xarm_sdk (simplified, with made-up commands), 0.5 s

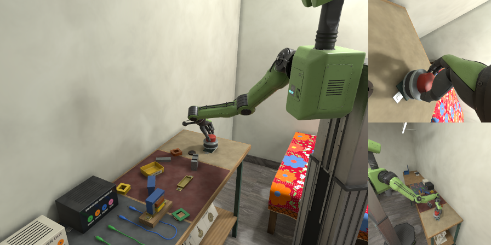R 319 -549 85, -42 20 -89, -38 -92 -3, 59, tips 16 10 125, 24 84 125, 6 84 126, -10 43 56. Camera 624 892 816, -9 -91 -40, -99 11 -1
arm.set_servo_cartesian([319.0, -549.5, 85.3, -178.4, 27.5, -21.6])
arm.set_gripper_position(523)
arm.move_thumb(15.7, 10.1, 124.7)
arm.move_index(23.8, 84.2, 125.4)
arm.move_middle(6.2, 84.2, 125.8)
arm.move_ring(-10.1, 43.2, 55.9)

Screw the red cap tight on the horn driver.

arm.set_servo_cartesian([317.2, -547.9, 85.9, -178.4, 25.5, 30.5])
arm.set_gripper_position(578)
arm.move_thumb(14.6, 7.2, 124.7)
arm.move_index(23.7, 86.8, 125.4)
arm.move_middle(6.0, 87.9, 125.8)
arm.move_ring(-10.0, 40.0, 64.9)
